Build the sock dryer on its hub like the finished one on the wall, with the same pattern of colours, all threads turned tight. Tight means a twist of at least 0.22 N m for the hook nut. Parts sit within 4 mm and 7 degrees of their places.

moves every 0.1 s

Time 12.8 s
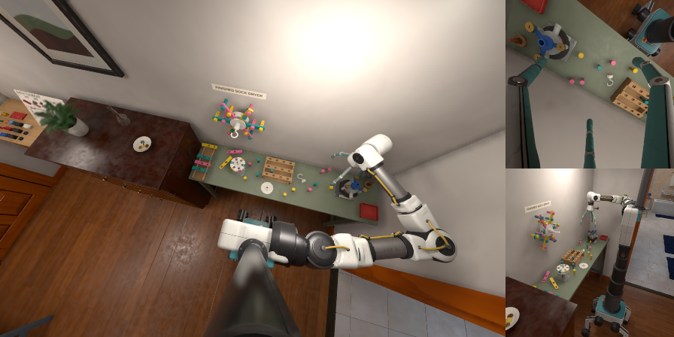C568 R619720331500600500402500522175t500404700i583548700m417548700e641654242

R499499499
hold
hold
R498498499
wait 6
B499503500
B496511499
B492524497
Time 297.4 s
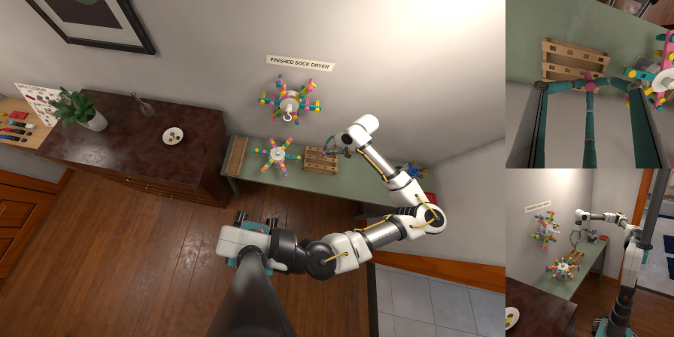C568 R595713357488599510411485543017t500486698i513508699m487508699e636649262

R416491499499476503500e486496535
R418494503503475504500
R421498504507475505500
R428501506509476506500
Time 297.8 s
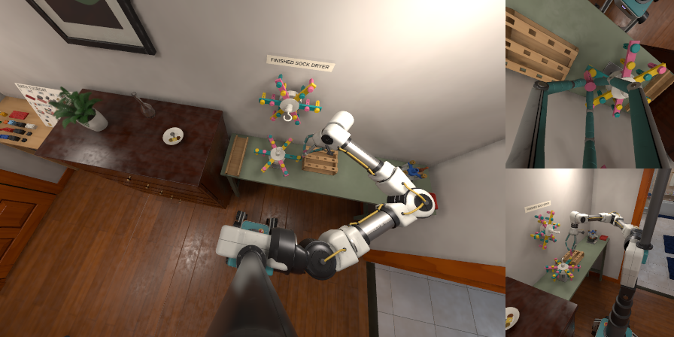C568 R568711359482598509403480515017t500486698i513508699m487508699e631648274

R445507505508481505500
R463512503506487504500
R480511501t500516495i474488489m525487489
hold
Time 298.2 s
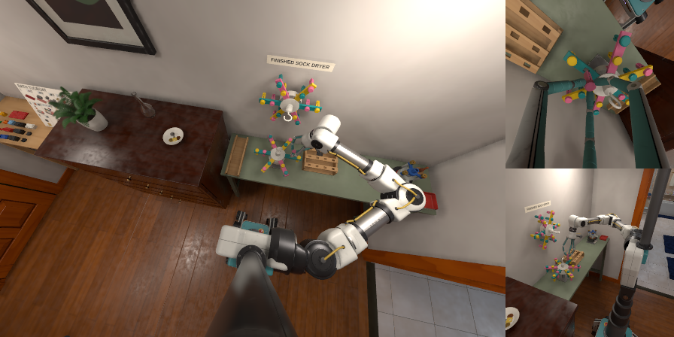C568 R556715360476596512403476499017t500486698i513508699m487508699e629651279

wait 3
R499499499
hold
R500500499
hold
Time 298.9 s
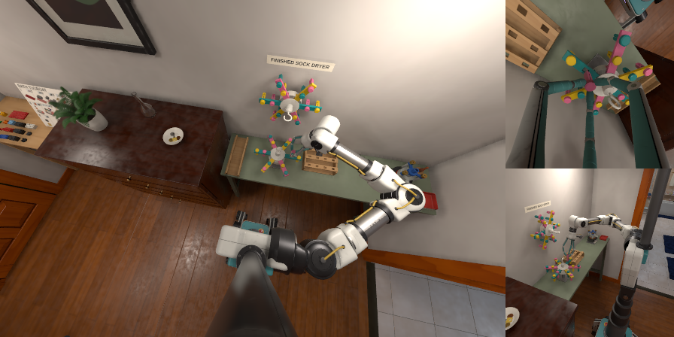C568 R555715360476596512403476499017t500486698i513508699m487508699e629652279

hold
hold
hold
R499500500500499499500
R499502500500497499500
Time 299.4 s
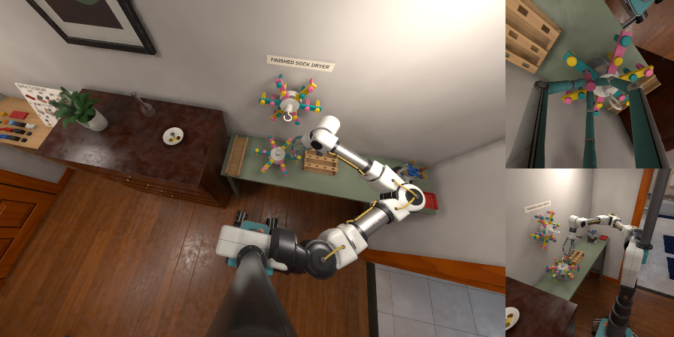C568 R556716360476596512403476499017t500486698i513508699m487508699e629652279

R499503501499497499500
R499504500499497499500
R499504500e500499500
R498505499
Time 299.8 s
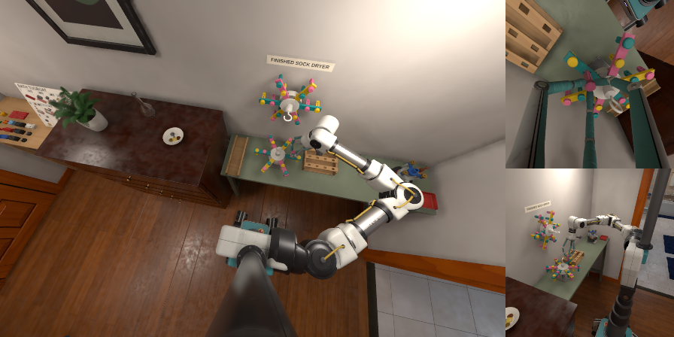C568 R556718360477597510403477496017t500486698i513508699m487508699e629652280

R498504499t500515495i474487488m526487488
R498505499
hold
R499502499
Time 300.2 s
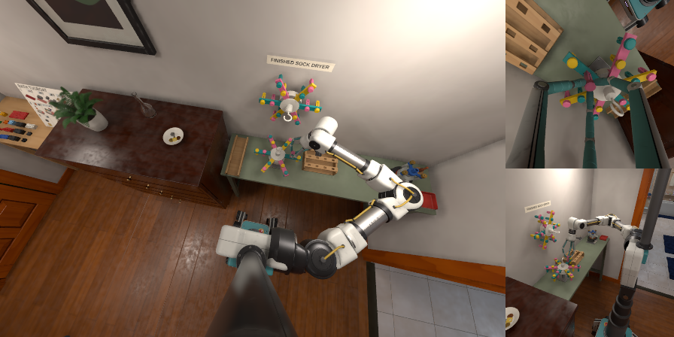C568 R556719361477597510403477496017t500486698i513508699m487508699e628653280

hold
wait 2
R499506499
R499514499
R499523498500501500500
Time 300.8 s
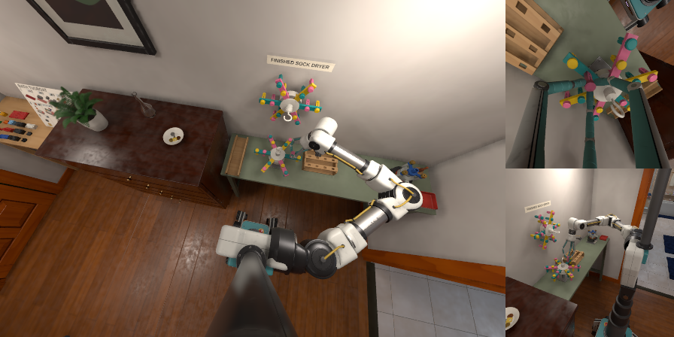C568 R556721361477597511403477496017t500486698i513508699m487508699e629653281

R499527499
R499526499
R499521499
R498514499
